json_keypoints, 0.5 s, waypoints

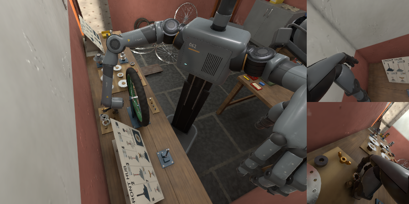R 395 -442 8, 1 0 -100, -51 -86 0, 14, tips 17 25 107, 26 67 108, 6 44 75, -13 40 67. L 560 233 641, 0 0 -100, -100 0 0, 96, tips 17 13 122, 29 -106 123, 6 -107 125, -18 -107 121. Base. Camera 757 111 892, -53 -32 -79, -56 83 5
{"right": {"points": [393.9, -441.2, 128.4, 403.5, -426.9, 8.4, 385.9, -456.2, 8.4], "thumb": [17.3, 24.9, 107.3], "index": [25.8, 67.1, 108.4], "middle": [5.6, 44.0, 74.8], "ring": [-13.1, 40.2, 66.6]}, "left": {"points": [560.1, 232.9, 760.9, 502.0, 232.8, 640.9, 618.0, 232.8, 640.9], "thumb": [16.9, 12.7, 121.9], "index": [29.1, -106.0, 123.5], "middle": [5.6, -106.9, 124.6], "ring": [-18.0, -107.0, 121.0]}, "base": [0.0, 0.0, 0.000]}

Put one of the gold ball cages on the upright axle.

{"right": {"points": [393.9, -441.4, 127.5, 399.7, -433.1, 7.5, 389.4, -450.2, 7.4], "thumb": [18.3, 30.1, 105.5], "index": [25.6, 60.1, 105.9], "middle": [5.6, 43.9, 71.8], "ring": [-13.1, 40.2, 63.6]}, "left": {"points": [560.3, 232.5, 761.0, 502.3, 232.5, 641.0, 618.3, 232.4, 641.0]}, "base": [0.0, 0.0, 0.001]}
